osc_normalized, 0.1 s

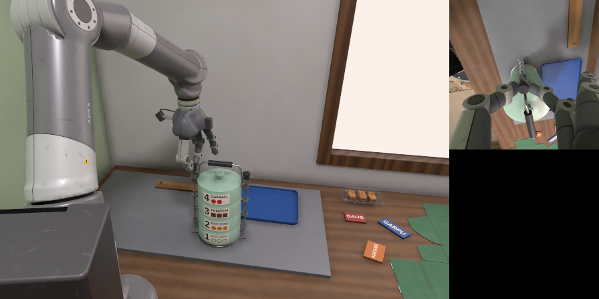R 579 -179 266, 5 -3 -100, 89 -45 5, 15, tips 0 -20 175, 30 107 171, 0 17 178, -30 96 175. Base. Camera -344 -183 777, 89 -9 -45, -9 -100 1

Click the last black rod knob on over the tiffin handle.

[0.003, -0.001, -0.020, 0.000, 0.000, 0.000, 0.99, 0.000, 0.000, 0.000, 0.000, 0.000, 0.000, 0.000, 0.000, 0.000, 0.000, 0.000, 0.000, 0.000, 0.000, 0.000]
